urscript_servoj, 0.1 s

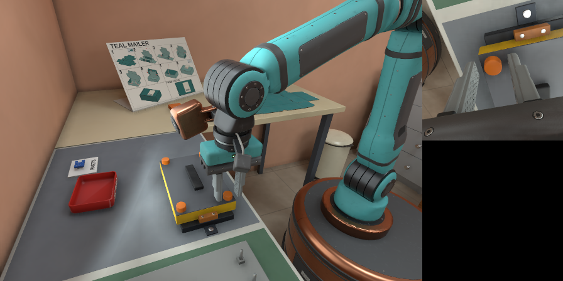R joints -49 9 101 0 71 100, 497 507 58, 0 0 -100, 78 63 0, 35. Base. Camera 414 875 395, 28 -83 -49, -94 -33 2
servoj([-0.8594, 0.1490, 1.7548, 0.0014, 1.2368, 1.7526])
rq_move(173)
set_base([0.000, 0.000, 0.0000])

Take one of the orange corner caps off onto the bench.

servoj([-0.8595, 0.1503, 1.7537, 0.0016, 1.2383, 1.7526])
rq_move(255)
